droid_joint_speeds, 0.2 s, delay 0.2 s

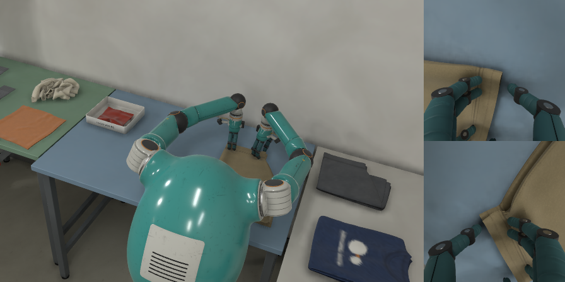R joints 99 32 -51 61 69 -97 -114, 638 -82 822, 4 2 -100, -93 36 -3, 44, tips 0 -31 145, 12 30 146, -12 30 146. L joints 102 29 -53 55 70 -96 -126, 639 55 823, 2 -3 -100, 99 16 1, 43, tips 0 31 145, 12 -29 147, -12 -29 147. Torso joints 385. Base. Camera -1018 -325 2093, 77 22 -60, 34 -94 9

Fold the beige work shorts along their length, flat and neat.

[-0.06, 0.04, 0.04, 0.13, 0.06, -0.06, 0.07, 0.64, 0.000, 0.000, 0.000, 0.000, -0.004, 0.005, 0.000, 0.000, 0.000, -0.03, 0.02, 0.01, 0.09, 0.04, -0.09, 0.06, 0.64, 0.000, 0.000, 0.000, 0.000, 0.000, 0.000, 0.000, 0.000, 0.000, 0.000, 0.000, 0.000, 0.00]
